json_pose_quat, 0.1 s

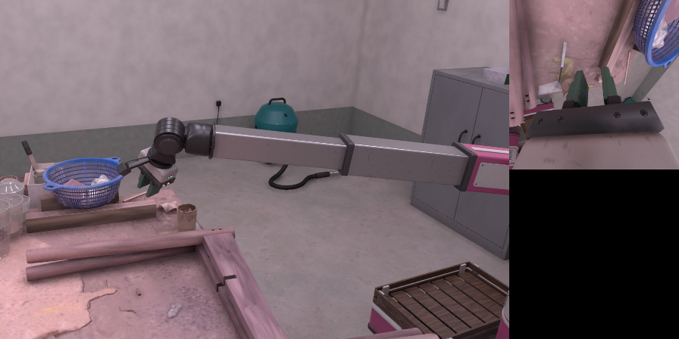R 390 1119 156, 44 18 -88, 78 42 47, 25. Camera -810 1428 707, 83 -42 -37, -44 -90 5
{"arm": {"position": [0.390, 1.119, 0.156], "rotation": [0.144, 0.502, 0.829, 0.198], "gripper": 0.025}}

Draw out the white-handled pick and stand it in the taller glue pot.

{"arm": {"position": [0.389, 1.119, 0.149], "rotation": [0.075, 0.613, 0.776, 0.129]}}
